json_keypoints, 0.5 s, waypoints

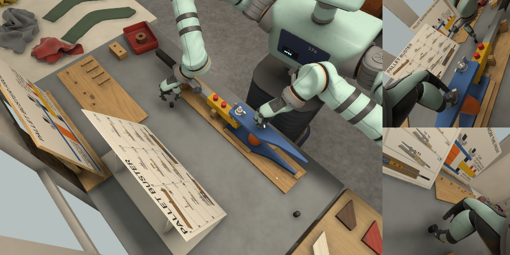R 555 -253 901, 0 0 -100, 70 -71 0, 16, tips 13 20 104, 13 60 106, 5 36 62. L 463 69 991, 0 0 -100, -89 45 0, 5, tips 14 -28 104, 13 -54 105, 6 -38 53. Base. Camera 898 192 1669, -35 -35 -87, -69 73 -1
{"right": {"points": [555.5, -253.8, 1021.0, 542.6, -240.6, 901.1, 567.7, -266.2, 900.9], "thumb": [12.6, 19.6, 104.3], "index": [12.8, 59.5, 105.6], "middle": [5.1, 36.4, 62.3]}, "left": {"points": [463.5, 68.9, 1110.5, 451.9, 74.6, 990.5, 474.3, 63.2, 990.5], "thumb": [13.6, -28.0, 104.4], "index": [13.2, -53.8, 105.0], "middle": [5.5, -37.8, 52.8]}, "base": [0.0, 0.0, 0.000]}

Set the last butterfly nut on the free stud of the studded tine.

{"right": {"points": [555.3, -254.0, 1021.1, 542.4, -240.8, 901.2, 567.6, -266.4, 901.0], "thumb": [12.7, 19.9, 104.4], "index": [12.7, 59.3, 105.6], "middle": [5.2, 36.6, 61.9]}, "left": {"points": [463.5, 68.6, 1109.5, 445.8, 77.3, 989.6, 480.3, 59.8, 989.5], "thumb": [13.1, -17.2, 104.5], "index": [12.8, -63.1, 104.8], "middle": [5.5, -37.3, 55.8]}, "base": [0.1, 0.0, 0.000]}
